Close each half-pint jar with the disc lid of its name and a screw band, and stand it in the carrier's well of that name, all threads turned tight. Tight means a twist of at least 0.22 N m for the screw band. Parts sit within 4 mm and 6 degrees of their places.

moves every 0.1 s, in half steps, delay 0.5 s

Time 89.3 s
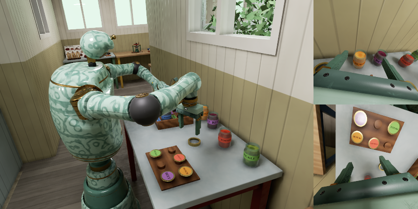C523 R530617442501600501429500570078e489560380 L553624558594535494494500400100e456581612

R434574445498478501500 L565526431501474497500
R436576448498478501500 L563528431499474498500
R448574456500478500500 L554530441500478500500
R460568466500482500500 L543530452500480500500
R477550481498488501500 L527524472500486500500
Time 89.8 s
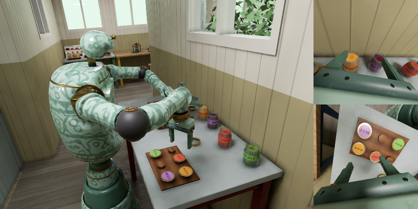C523 R518630431501600501420500560078e481566370 L565628546593535508508500400100e470587598

R491532495 L512518487500492500500
R499516503 L503510497
L500504500499498498500
R499500498 L499500498
hold
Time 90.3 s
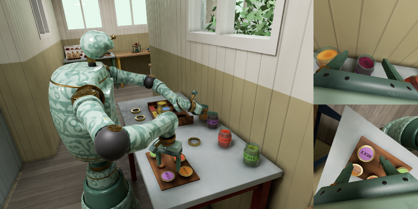C523 R505649420501600500410500544078e468574360 L580636531590535527528500404100e483596569

R500500500 L500500500
Le504492498
hold
hold
R500502500 L500508500
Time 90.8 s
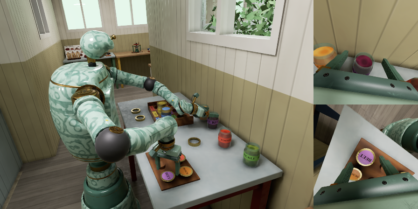C523 R504652419500600500410500543078e468575360 L581638530589534529531499405100e484598563

R497508499 L503520503
R497516499503500501500 L509540505503498501500
R497522499 L511554506
R497524497 L508560503500498500500
R497522499 L503554503
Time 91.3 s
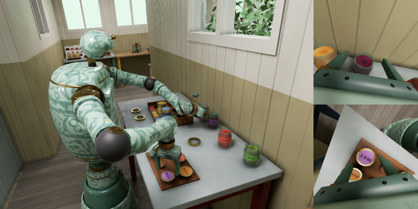C523 R504653419500600500410500543078e468575360 L581639530589534529531499405100e484597563

R497514499 L501540502
R500506500 L500522500
R498504501 L500510500
hold
hold
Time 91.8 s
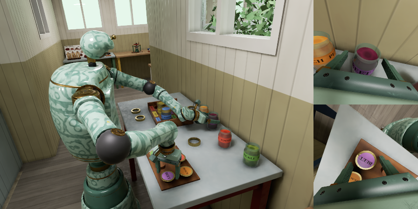C523 R504658419500600501410499543078e468577360 L583651531589534531532500405100e484602557

R500500500500500500477 L498500501500500500460
L498500501500500500460
L498500501500500500460
hold
hold
